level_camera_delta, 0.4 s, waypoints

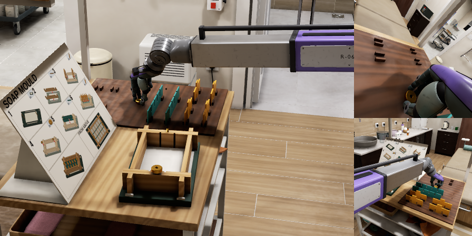R -115 825 1759, 0 100 0, -56 0 83, 22, tips 16 31 122, 22 69 124, 3 67 125, -8 31 79, -18 32 70. Base. Camera 851, 0 45 89, 100 -1 0

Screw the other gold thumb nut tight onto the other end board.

R500482499500500500486t499503499i499495499m501496499r500500500l500500501 B500501500
